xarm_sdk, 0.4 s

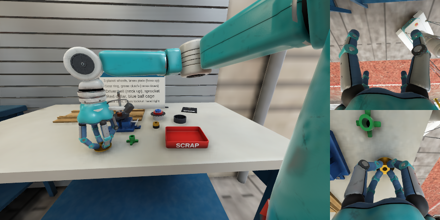R 470 -137 20, 0 0 -100, -7 100 0, 17, tips 0 -15 122, 14 0 122, 0 15 122, -15 0 122. L 471 249 130, 0 0 -100, 0 -100 0, 126, tips 0 73 123, 73 0 123, 0 -73 123, -73 0 123. Base. Head -46 18. Camera 142 -67 215, 66 -68 -32, -72 -70 0
right.set_servo_cartesian([469.6, -137.1, 20.0, 179.7, 0.0, -175.8])
right.set_gripper_position(112)
right.move_thumb(0.0, -15.2, 121.7)
right.move_index(14.5, 0.0, 121.9)
right.move_middle(0.0, 14.8, 121.6)
right.move_ring(-15.2, 0.0, 121.8)
left.set_servo_cartesian([471.4, 249.1, 130.5, 180.0, 0.1, 0.0])
left.set_gripper_position(850)
left.move_thumb(0.0, 72.7, 123.1)
left.move_index(72.8, 0.0, 123.1)
left.move_middle(0.0, -72.8, 123.1)
left.move_ring(-72.8, 0.0, 123.1)
base.move(0.0, 0.0, 0.0)
head.move(-45.7, 18.4)

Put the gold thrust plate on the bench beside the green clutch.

right.set_servo_cartesian([470.2, -137.2, 11.6, 179.7, 0.0, -175.8])
right.set_gripper_position(11)
right.move_thumb(0.0, -9.1, 118.7)
right.move_index(1.6, 0.0, 115.0)
right.move_middle(0.0, 3.9, 115.8)
right.move_ring(-3.1, 0.0, 116.0)
left.set_servo_cartesian([471.4, 249.1, 130.4, 180.0, 0.1, 0.0])
